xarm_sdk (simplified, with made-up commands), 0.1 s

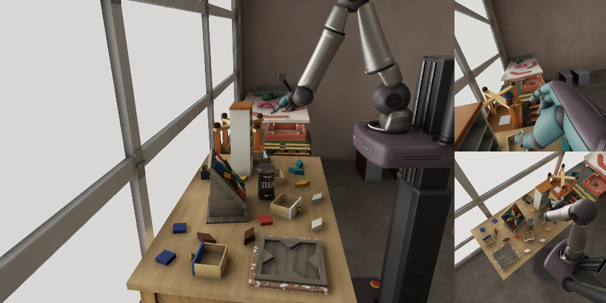R 406 -290 313, 57 -55 -61, -53 -82 24, 44, tips 15 6 125, 16 87 126, 6 44 74, -10 40 66, -21 39 59. Base. Camera 547 1082 628, 6 -93 -35, -100 -5 -4
arm.set_servo_cartesian([405.7, -290.4, 312.8, 158.8, -48.9, -16.6])
arm.set_gripper_position(387)
arm.move_thumb(15.3, 6.4, 124.7)
arm.move_index(15.5, 86.6, 125.6)
arm.move_middle(5.9, 43.6, 73.9)
arm.move_ring(-9.6, 40.3, 65.9)
arm.move_little(-20.9, 38.9, 59.2)
base.move(0.0, 0.0, 0.0)

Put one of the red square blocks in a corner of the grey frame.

arm.set_servo_cartesian([424.1, -308.3, 272.9, 165.2, -48.7, -10.0])
arm.set_gripper_position(401)
arm.move_thumb(15.3, 5.3, 124.7)
arm.move_index(15.6, 87.5, 125.6)
arm.move_middle(6.0, 43.8, 74.1)
arm.move_ring(-9.7, 40.6, 66.2)
arm.move_little(-20.6, 38.8, 59.3)
